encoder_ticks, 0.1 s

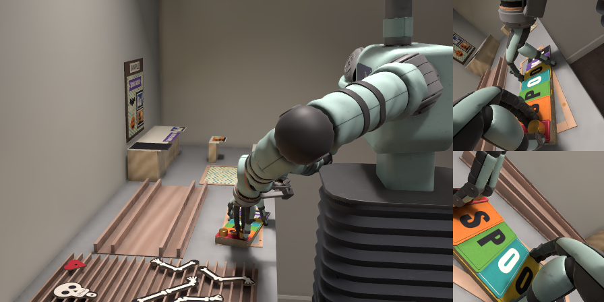R joints 25 15 -59 113 29 -123 115, 358 -21 8, 2 0 -100, 99 -16 2, 81, tips 13 -7 104, 18 87 105, 3 86 105. L joints 64 62 -92 120 57 -33 29, 364 117 33, 0 0 -100, -38 92 0, 15, tips 13 -24 104, 20 -52 105, 6 -52 105. Torso joints 281. Base. Camera 317 1202 505, 8 -97 -25, -100 -9 2
2328,2215,1379,3333,2383,650,3361,81,13,-7,104,18,87,105,3,86,105,2777,2759,1004,3415,2699,1675,2379,15,13,-24,104,20,-52,105,6,-52,105,281,0,0,2048

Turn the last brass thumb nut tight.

2331,2219,1375,3332,2382,658,3359,66,11,10,107,19,72,108,4,83,106,2911,2738,858,3370,2901,1807,2086,0,13,-29,103,19,-48,105,6,-50,104,281,0,0,2048
